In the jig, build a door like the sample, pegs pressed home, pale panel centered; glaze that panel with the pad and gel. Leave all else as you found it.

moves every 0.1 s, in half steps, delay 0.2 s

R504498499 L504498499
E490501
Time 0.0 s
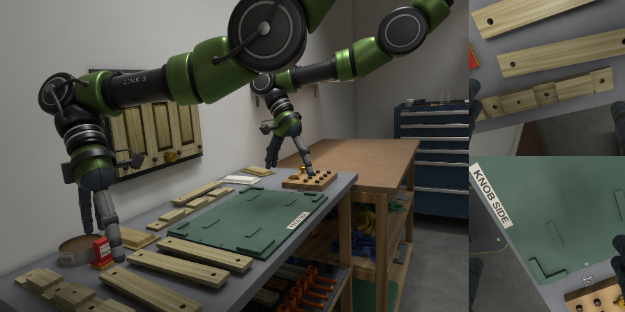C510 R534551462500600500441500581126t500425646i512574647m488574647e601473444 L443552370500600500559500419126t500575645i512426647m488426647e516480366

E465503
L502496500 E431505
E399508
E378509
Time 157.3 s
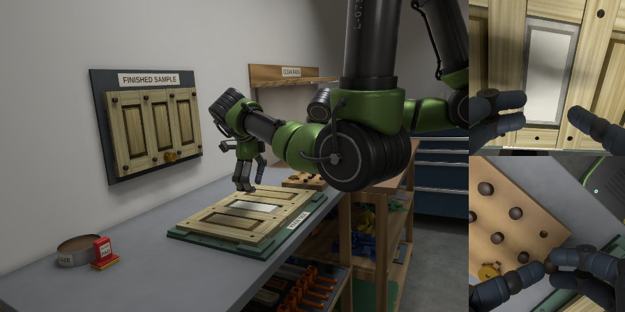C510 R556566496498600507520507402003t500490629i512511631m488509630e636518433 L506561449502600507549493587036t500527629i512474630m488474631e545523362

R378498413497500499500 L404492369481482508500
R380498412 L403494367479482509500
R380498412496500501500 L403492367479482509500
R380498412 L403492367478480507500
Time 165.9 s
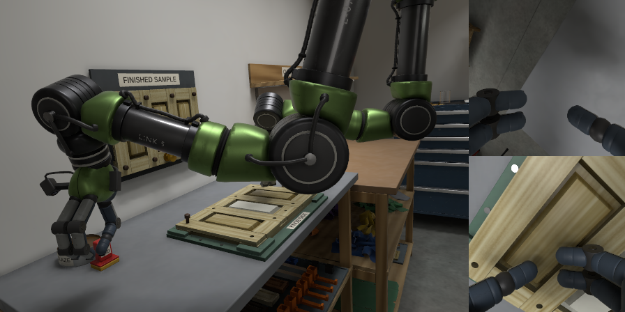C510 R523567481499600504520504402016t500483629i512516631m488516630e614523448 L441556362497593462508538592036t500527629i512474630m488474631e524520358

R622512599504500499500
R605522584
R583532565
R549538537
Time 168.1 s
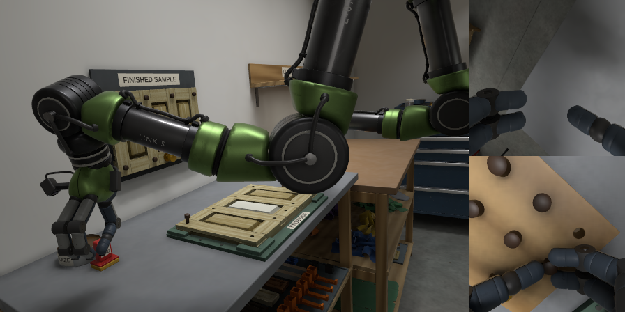C510 R553576505499600506520506402004t500489628i512510630m488510630e628520435 L441556362497593462508538592036t500527629i512474630m488474631e524520359

Rt500502499
R501494502i500498499
R501492502
R501490502t500501500m500499500
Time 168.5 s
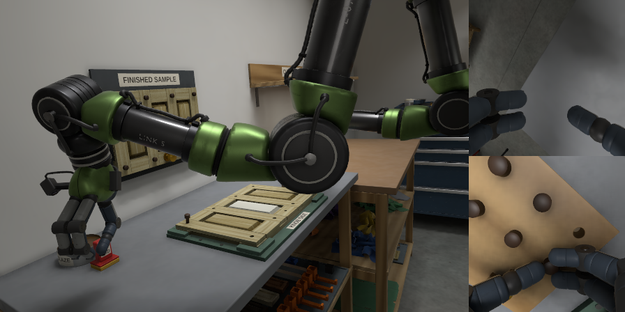C510 R553576505499600506520506402004t500490628i512510630m488510630e628520435 L441556362497593462508538592036t500527629i512474630m488474631e524520359

R502488499t500501500i500499500
R502486499
R502488499t500501500m500499500
Ri500499500
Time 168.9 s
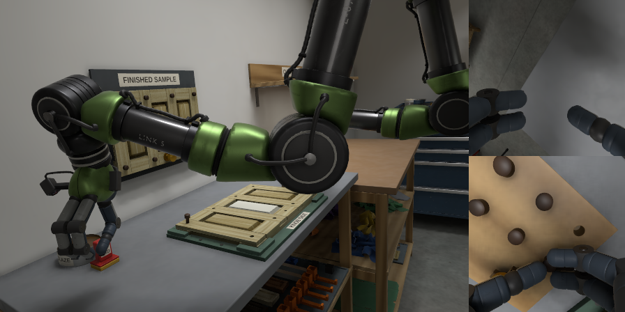C510 R553574506499600506520506402001t500491628i512509629m488510630e628520435 L441556362497593462508538592036t500527629i512474630m488474631e524520359

Rt500501500
Rm500498500
Rt500501500i500499500
hold
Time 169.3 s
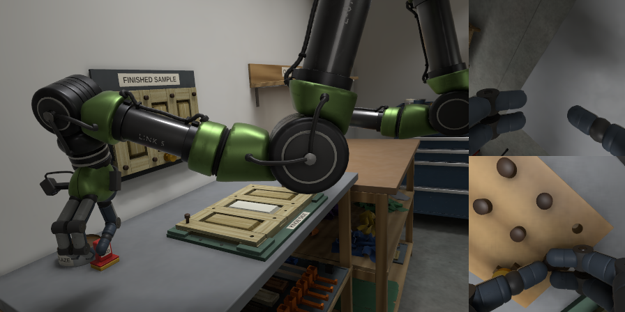C510 R553573506499600506520506402000t500492628i512508629m488509630e628520435 L441556362497593462508538592036t500527629i512474630m488474631e524520359

Rt500502499i500498499m500498499
R502502499
R502508499
R502510499
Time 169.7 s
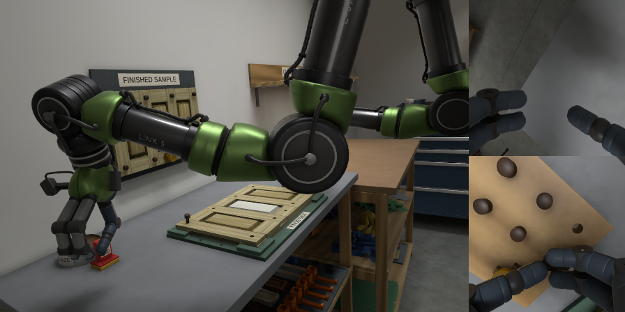C510 R553573506499600506520506402000t500492628i512508630m488508630e628520435 L441556362497593462508538592036t500527629i512474630m488474631e524520359

R503510501t500502499
R503506501
Ri500498500m500498499
hold
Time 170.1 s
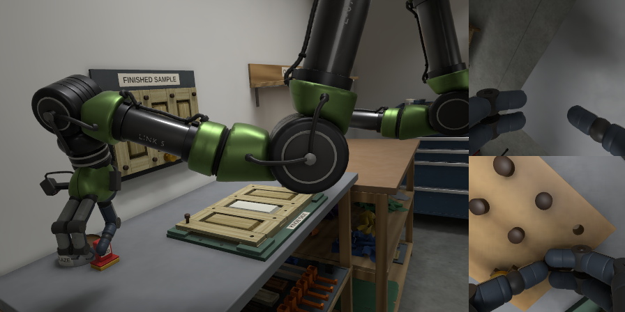C510 R553574506499600506520506402000t500492628i512507629m488508630e628520435 L441556362497593462508538592036t500527629i512474630m488474631e524520359

hold
Ri500499499m500499499
Rt500497500i500503500m500502500
Rt500492502i500507501m500506501
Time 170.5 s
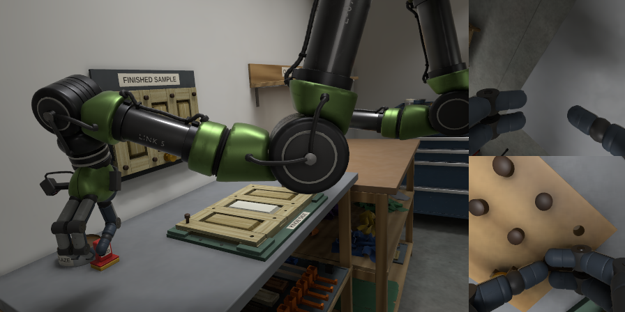C510 R553574506499600506520507402000t500492628i512507630m488508630e628520435 L441556362497593462508538592036t500527629i512474630m488474631e524520359

R502502499t500491502i500508501m500507501
Ri500508501m500507501
Ri500504500m500504500
hold
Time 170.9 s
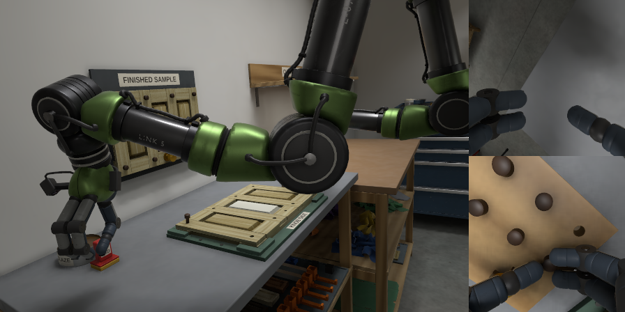C510 R553575506499600506520506402009t500486629i512512630m488513630e628520435 L441556362497593462508538592036t500527629i512474630m488474631e524520359

hold
hold
hold
hold
R503498501
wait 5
R502500499501500502500
hold
R502504499
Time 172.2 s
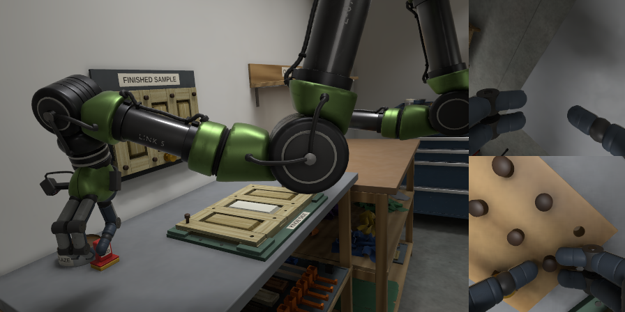C510 R553575506499600506520506402016t500483630i512516630m488516630e628520435 L441556362497593462508538592036t500527629i512474630m488474631e524520359

R502506499
R502508499
R502506499
hold
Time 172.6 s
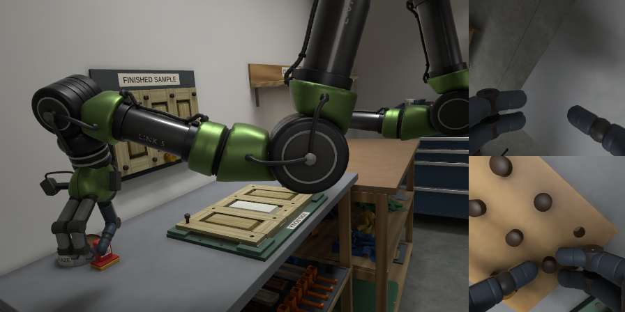C510 R553575506498600507520507402016t500483630i512516630m488516630e628520435 L441556362497593462508538592036t500527629i512474630m488474631e524520359

Ri500500501m500500501
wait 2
Rt500505500i500496501m500495501
hold
Rt500505500i500495500m500495500
Rt500505500i500495500m500495500
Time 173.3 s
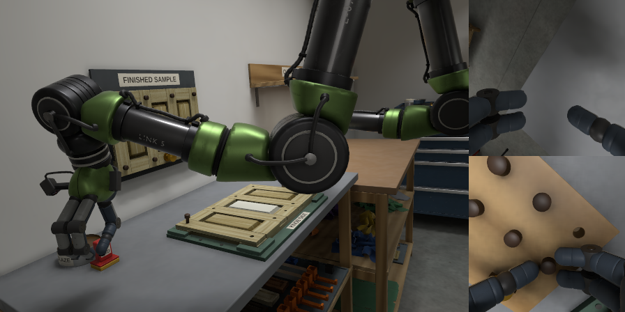C510 R553576505498600507520507402012t500485630i512514630m488514631e628520435 L441556362497593462508538592036t500527629i512474630m488474631e524520359

Rt500501500i500495500m500495500
Ri500499500m500499500
Rt500502499i500499499m500500499
R504504499t500505497i500498498m500499498
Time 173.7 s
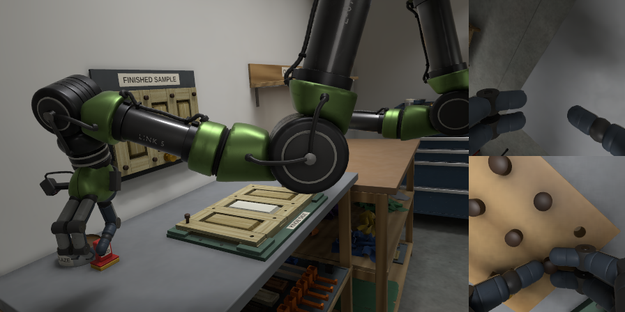C510 R553576505498600507520507402004t500488630i512511631m488509631e628520435 L441556362497593462508538592036t500527629i512474630m488474631e524520359

hold
R504502499i500497499m500497499
hold
hold
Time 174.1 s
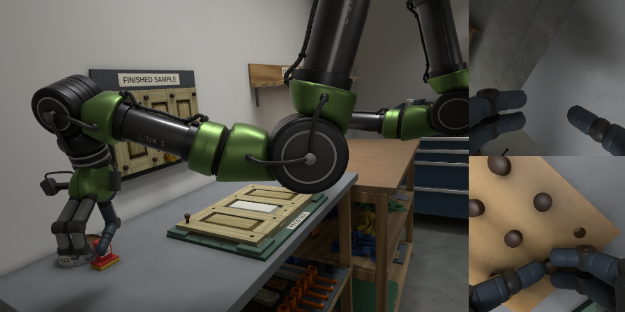C510 R553576506498600507520507402004t500489629i512511630m488510630e628520435 L441556362497593462508538592036t500527629i512474630m488474631e524520359

hold
hold
R502500499
R503500501
R503498501
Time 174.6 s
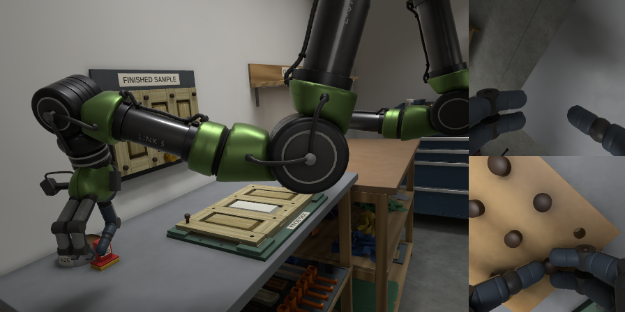C510 R553576505498600507520507402003t500489629i512511630m488509630e628520435 L441556362497593462508538592036t500527629i512474630m488474631e524520359

hold
hold
hold
hold
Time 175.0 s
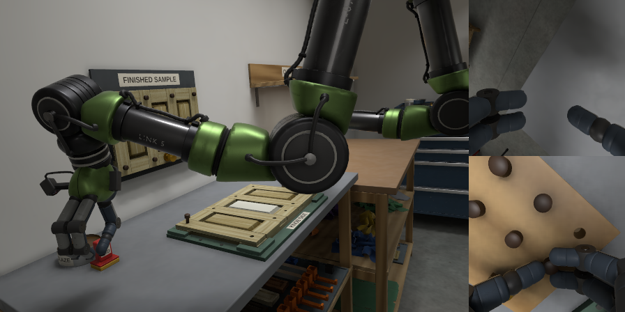C510 R553576506498600507520507402003t500490629i512511630m488509630e628520435 L441556362497593462508538592036t500527629i512474630m488474631e524520359

hold
R502496499
R502492499
R503488501t500503499i500496498
R503486501
R501486502
R500488500
